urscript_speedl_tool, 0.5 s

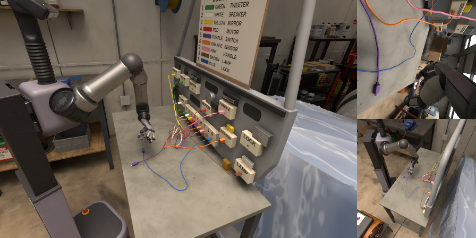R -160 553 761, -36 72 -60, 87 3 -49, 15, tips 14 20 90, 14 59 92, 5 36 62, -8 34 56. Base. Camera 673, 1 48 88, 100 -3 0

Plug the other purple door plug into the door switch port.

speedl(in_tool([-0.010, -0.018, 0.096, 0.39, -0.01, 0.46]), a=5)
rq_move(206)
set_thumb([0.000, 0.000, 0.000])
set_index([0.000, 0.000, 0.000])
set_middle([0.000, 0.000, 0.000])
set_ring([0.000, 0.000, 0.000])
set_base([0.000, 0.000, 0.000])
